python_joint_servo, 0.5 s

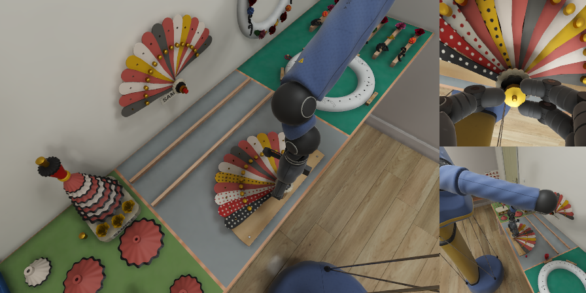R joints 76 36 -119 122 -63 -30 -109, 473 -153 847, 0 -1 -100, 20 -98 1, 16, tips 0 -21 158, 15 18 160, -15 18 160. Torso joints 916. Base. Camera 377 166 1590, 40 -32 -86, -72 -69 -8
arm.servo_j([1.320, 0.620, -2.084, 2.130, -1.102, -0.517, -1.897])
arm.gripper.move(0.016)
arm.move_thumb(0.000, -0.021, 0.158)
arm.move_index(0.015, 0.018, 0.160)
arm.move_middle(-0.015, 0.018, 0.160)
torso.move(0.916)
base.move(0.000, 0.000, 0.000)

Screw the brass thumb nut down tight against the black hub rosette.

arm.servo_j([1.258, 0.654, -1.994, 2.124, -1.158, -0.530, -0.913])
arm.gripper.move(0.002)
arm.move_thumb(0.000, -0.017, 0.156)
arm.move_index(0.015, 0.014, 0.159)
arm.move_middle(-0.015, 0.014, 0.158)
torso.move(0.915)
